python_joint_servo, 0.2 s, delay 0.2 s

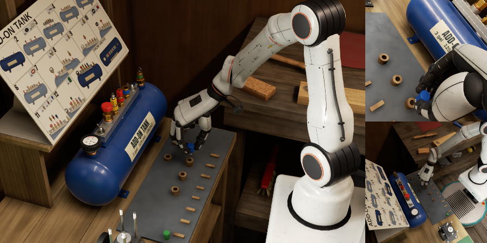R joints 44 14 129 50 45 -129, 468 -213 92, 0 -1 -100, 92 39 0, 10, tips 22 49 176, 34 81 178, 9 80 178, -14 57 86, -30 57 77. Torso joints 490. Base. Camera 187 1088 1263, 18 -76 -63, -97 -24 1
arm.servo_j([0.769, 0.237, 2.244, 0.868, 0.792, -2.256])
arm.gripper.move(0.010)
arm.move_thumb(0.022, 0.049, 0.176)
arm.move_index(0.034, 0.081, 0.178)
arm.move_middle(0.009, 0.080, 0.178)
arm.move_ring(-0.014, 0.057, 0.086)
arm.move_little(-0.030, 0.057, 0.077)
torso.move(0.490)
base.move(0.000, 0.000, 0.000)

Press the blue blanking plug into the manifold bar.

arm.servo_j([0.731, 0.114, 2.120, 0.618, 0.910, -1.927])
arm.gripper.move(0.000)
arm.move_thumb(0.023, 0.060, 0.173)
arm.move_index(0.033, 0.074, 0.176)
arm.move_middle(0.009, 0.075, 0.176)
arm.move_ring(-0.015, 0.059, 0.080)
arm.move_little(-0.030, 0.058, 0.073)
